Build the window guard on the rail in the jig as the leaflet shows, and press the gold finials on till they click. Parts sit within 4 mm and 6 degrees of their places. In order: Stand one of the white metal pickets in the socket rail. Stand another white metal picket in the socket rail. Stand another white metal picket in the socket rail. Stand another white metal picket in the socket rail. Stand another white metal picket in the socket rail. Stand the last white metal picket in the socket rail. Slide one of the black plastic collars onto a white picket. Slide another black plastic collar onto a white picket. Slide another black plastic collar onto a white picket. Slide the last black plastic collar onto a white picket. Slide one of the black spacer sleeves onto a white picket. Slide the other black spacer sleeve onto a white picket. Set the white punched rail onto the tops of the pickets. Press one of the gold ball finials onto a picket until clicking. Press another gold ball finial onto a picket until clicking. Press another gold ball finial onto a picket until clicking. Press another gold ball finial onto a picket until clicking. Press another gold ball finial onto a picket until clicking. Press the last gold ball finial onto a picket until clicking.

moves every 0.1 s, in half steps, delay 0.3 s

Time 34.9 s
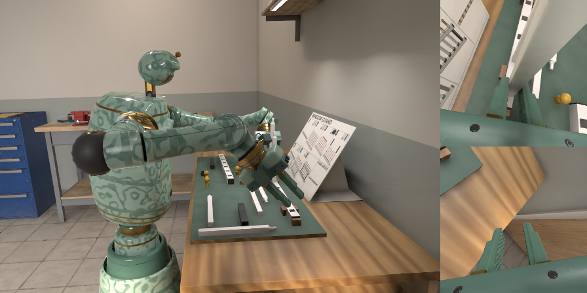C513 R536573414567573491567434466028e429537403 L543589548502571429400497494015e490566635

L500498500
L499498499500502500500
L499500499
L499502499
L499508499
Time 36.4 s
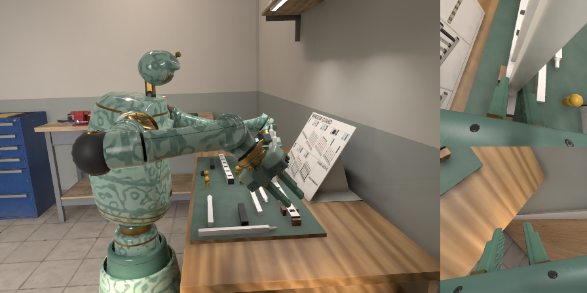C513 R536573414567573491567434466028e429537403 L543595545502571429400499496015e490569634

hold
hold
hold
L499496504
L495482520
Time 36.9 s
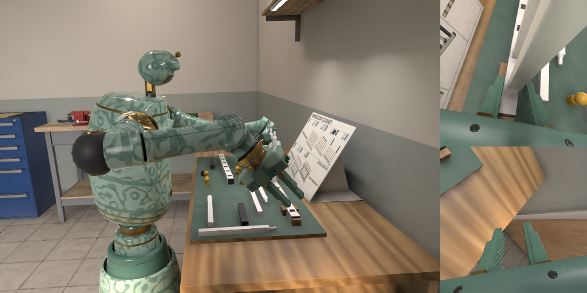C513 R536573414567573491567434466028e429537403 L543598545501571429400499497028e490571633

L486466536501496501500
L459466538499484513500
L435474532498470528500
L433488519497454547500
L442498509498442561500
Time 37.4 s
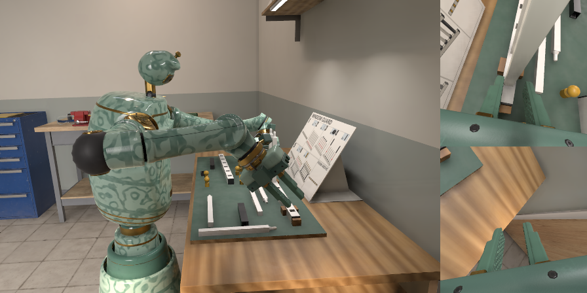C513 R536573414567573491567434466028e429537403 L540594550503571430400498494028e488569637

L451502503497436568500
L453504503495434567500
L455506502497436565500
L453506500497436565500
L453510500497434568500
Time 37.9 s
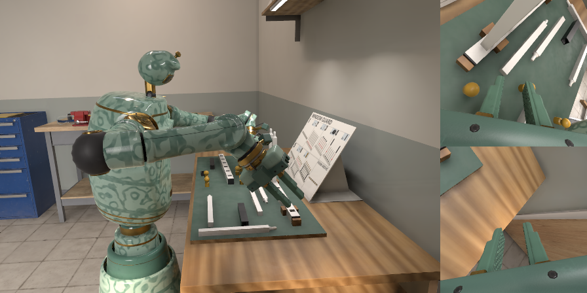C513 R536573414567573491567434466028e429537403 L523592554503571429435448445028e480564652

L455512502497434568500
L458516501497434565500
L458518501497434565500e485482519
L462522503497436565500e486486515
L465526503497434568500
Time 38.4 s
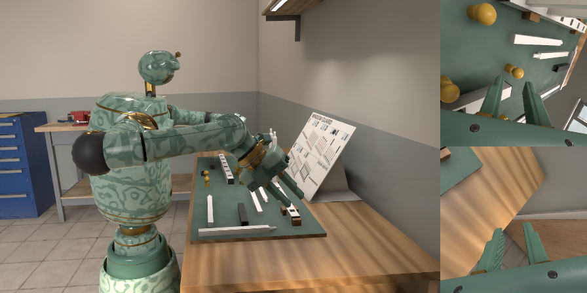C513 R536573414567573491567434466028e429537403 L512595555502571429508429430028e477560657

L468532503497434568500
L472536504497436565500
R500500500 L475552507499436565500
L478570506501438564515
L503502500500500500500
